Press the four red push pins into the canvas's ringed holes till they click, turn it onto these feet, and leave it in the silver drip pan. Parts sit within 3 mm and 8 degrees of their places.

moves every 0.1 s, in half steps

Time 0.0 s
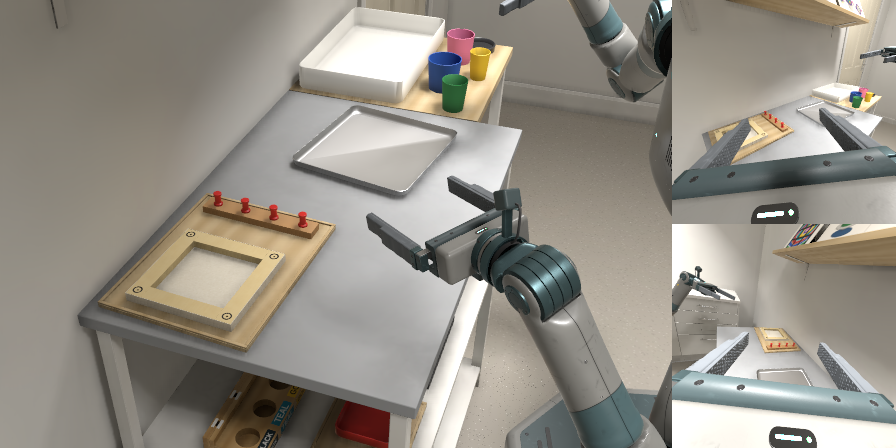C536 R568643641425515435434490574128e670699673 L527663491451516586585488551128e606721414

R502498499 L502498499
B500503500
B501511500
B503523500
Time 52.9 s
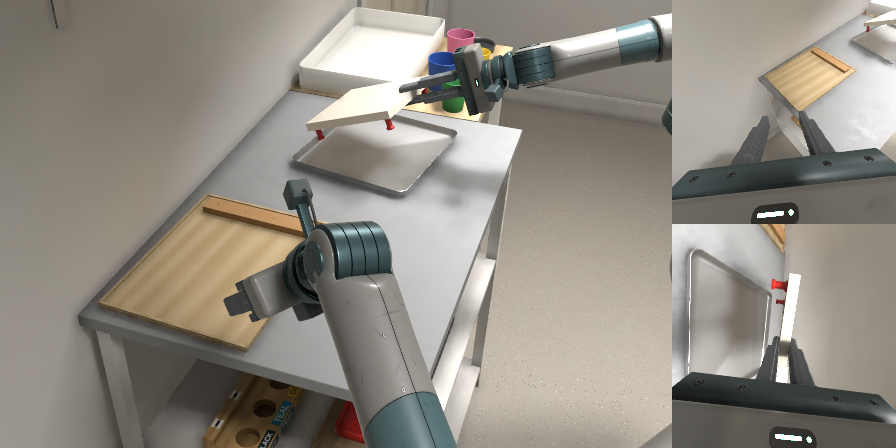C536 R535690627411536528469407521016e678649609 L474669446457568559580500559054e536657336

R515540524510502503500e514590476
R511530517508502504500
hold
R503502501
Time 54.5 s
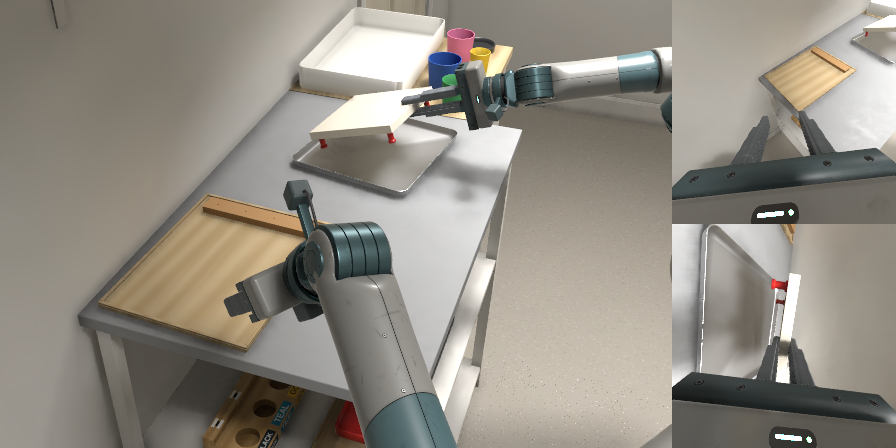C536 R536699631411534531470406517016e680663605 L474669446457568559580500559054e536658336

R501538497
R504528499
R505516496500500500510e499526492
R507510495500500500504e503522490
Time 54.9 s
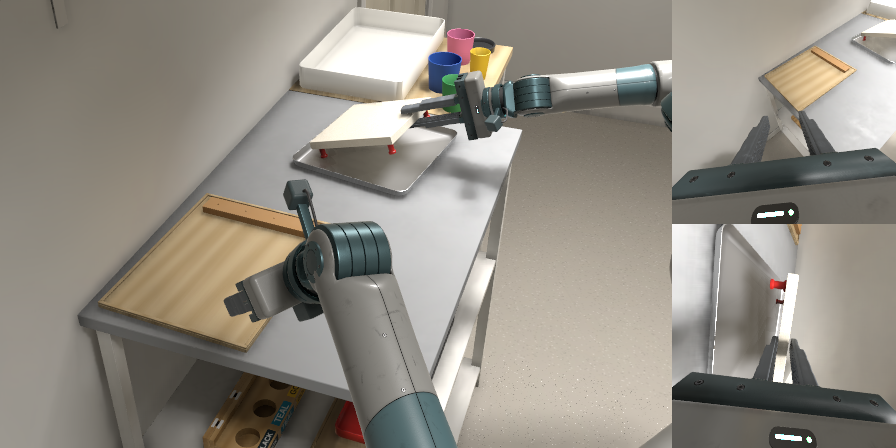C536 R536704631411533530470406516027e681669603 L474669446457568559580500559054e536658336

R509510495500500500508e504526488
R511514494e503528486
R511520494500500500521e505530485
R508522493e503530486
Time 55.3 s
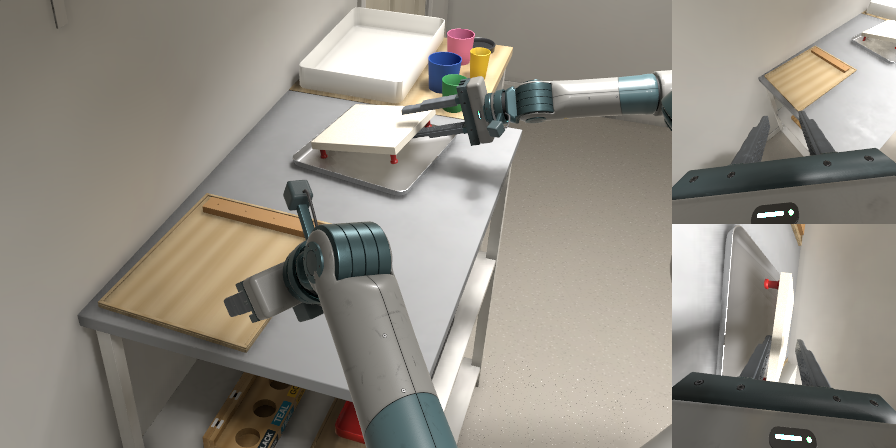C536 R538707630411533530470406517044e682673600 L474669446457568559580500559054e536658336

R508524493500500500514e501530485
R507520495e501530485
R505520496500500500510e500528487
R504514499e498524490
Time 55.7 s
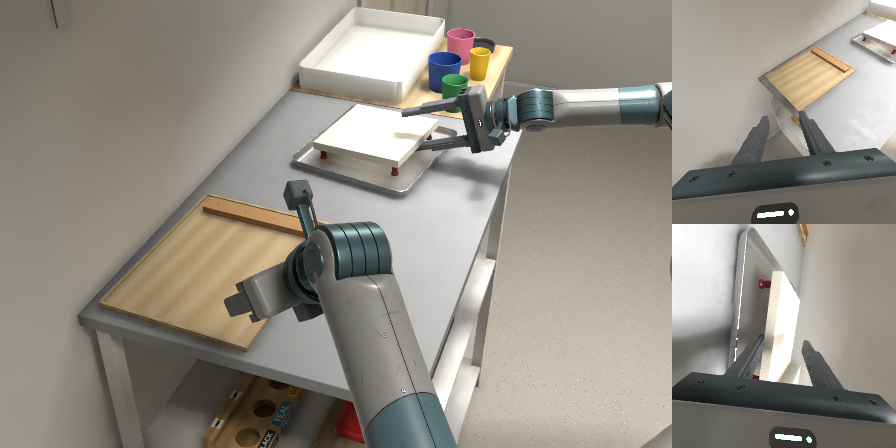C536 R538711630411533530470406517068e682678597 L474669446457568559580500559054e536658336

R501512497500500500506e497522491
R501508497e497520491
R501504497e497516492
Re499510496
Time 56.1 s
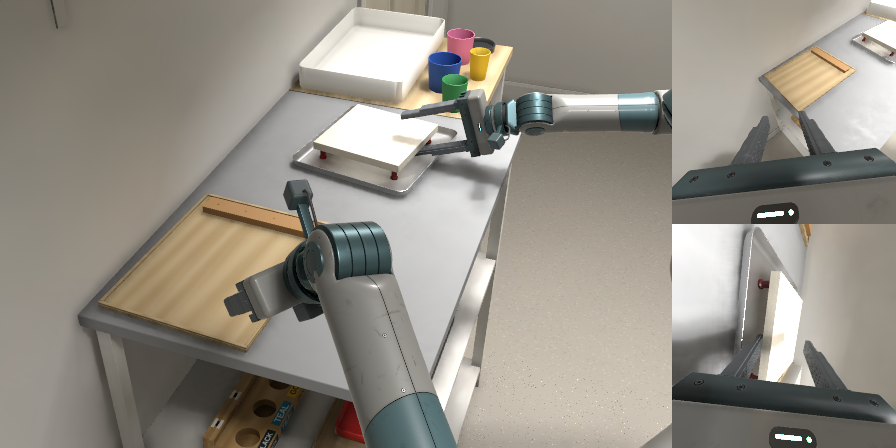C536 R538713630411533530470406517074e682682596 L474669446457568559580500559054e536658336

hold
R502498499
hold
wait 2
R517494489e512508487
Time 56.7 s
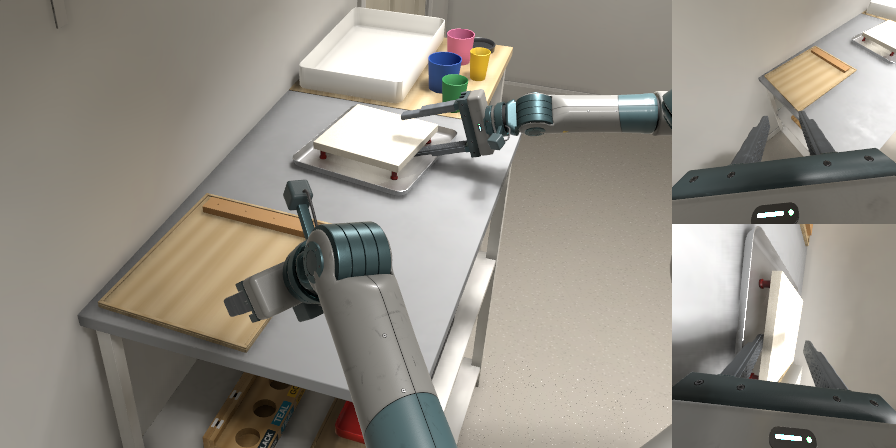C536 R538713630411534530470406517074e682683595 L474669446457568559580500559054e536658336

R533488479e529512474
R554476467496500495500e547502470
R565460461494500489500e554472480
R573440456489500481500e558426500
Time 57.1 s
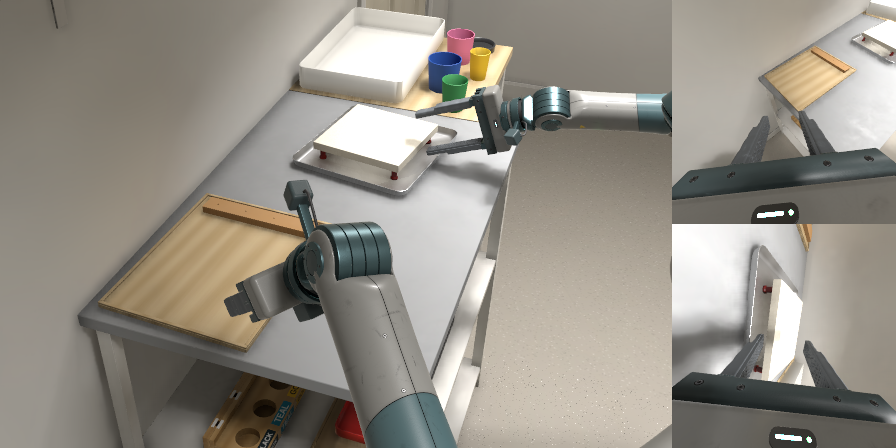C536 R547709625412538529467408519074e689682591 L474669446457568559581500559054e536658336

R577426455487500475500e554390514
R578418452483500472500e550368520
R576418453483500470500e544372516
R565428457484498474500e534382511
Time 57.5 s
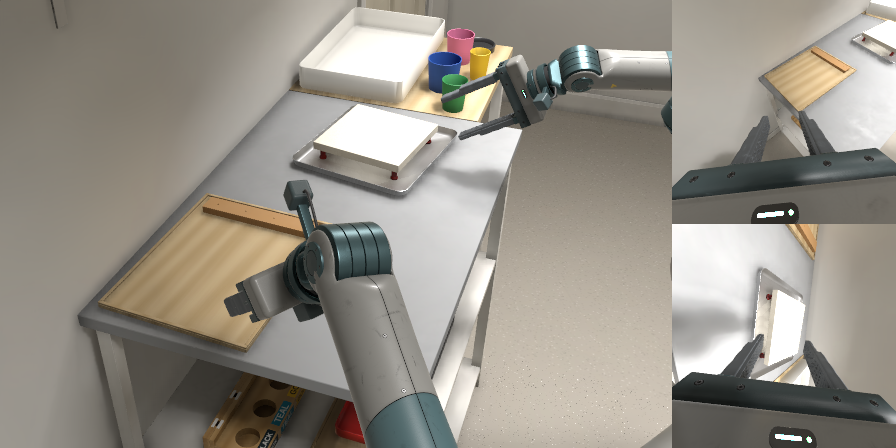C536 R561696618420554525452416527074e699663593 L474669446457568559581500559054e536658336

R551444464489498481500e523408504
R530466478493500488500
hold
hold
